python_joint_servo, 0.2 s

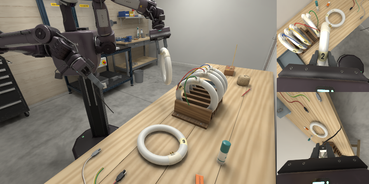R joints 105 6 -90 85 -49 2 65, 517 227 232, 27 65 -71, -86 -17 -48, 21. L joints 158 -4 84 118 69 36 -40, 277 544 312, 45 9 -89, -2 -99 -11, 30. Torso joints 688. Camera 1056 348 467, -89 6 -45, 9 100 -5
right.servo_j([1.829, 0.097, -1.568, 1.475, -0.860, 0.043, 1.129])
right.gripper.move(0.021)
left.servo_j([2.752, -0.068, 1.473, 2.066, 1.201, 0.629, -0.691])
left.gripper.move(0.030)
torso.move(0.688)

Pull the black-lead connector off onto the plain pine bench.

right.servo_j([1.849, 0.102, -1.598, 1.495, -0.816, 0.034, 0.997])
right.gripper.move(0.000)
left.servo_j([2.738, -0.104, 1.497, 2.044, 1.166, 0.649, -0.498])
left.gripper.move(0.000)
